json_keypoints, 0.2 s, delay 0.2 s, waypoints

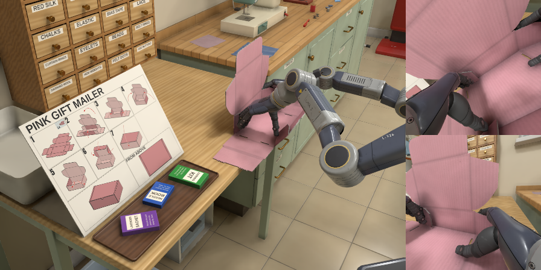R 698 -111 823, 25 73 -64, 92 2 38, 77, tips 30 6 125, 21 98 125, 4 97 126, -12 92 122, -27 93 108. L 639 69 833, 2 -4 -100, -100 -5 -2, 96, tips 15 9 124, 21 -101 126, 3 -103 126, -13 -105 121, -28 -103 103. Base. Camera 170 1157 1554, 45 -71 -54, -84 -54 0
{"right": {"points": [668.7, -198.5, 899.6, 653.5, -112.3, 804.3, 743.0, -110.0, 841.3], "thumb": [29.8, 5.6, 125.3], "index": [21.2, 98.2, 125.0], "middle": [4.3, 96.8, 125.7], "ring": [-12.4, 91.9, 121.8], "little": [-27.3, 93.3, 107.7]}, "left": {"points": [636.7, 74.0, 952.5, 581.5, 66.5, 831.4, 697.3, 72.0, 833.8], "thumb": [15.1, 9.2, 123.6], "index": [20.7, -101.4, 125.6], "middle": [3.3, -102.9, 125.6], "ring": [-12.6, -105.0, 121.4], "little": [-28.1, -102.8, 103.1]}, "base": [0.0, 0.0, 0.000]}

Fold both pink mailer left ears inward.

{"right": {"points": [666.5, -193.4, 885.4, 647.2, -109.3, 786.7, 744.6, -105.6, 827.2], "thumb": [14.9, -3.2, 125.3], "index": [20.8, 95.8, 125.8], "middle": [4.3, 95.3, 125.6], "ring": [-12.5, 92.0, 121.8], "little": [-27.3, 93.4, 107.9]}, "left": {"points": [638.6, 59.7, 952.9, 581.3, 57.5, 832.5, 697.2, 62.3, 833.2], "thumb": [18.1, 11.0, 123.0], "index": [22.5, -104.4, 124.7], "middle": [4.1, -104.4, 125.3], "ring": [-12.5, -104.7, 121.3], "little": [-28.0, -102.9, 103.3]}, "base": [0.2, 0.0, 0.001]}
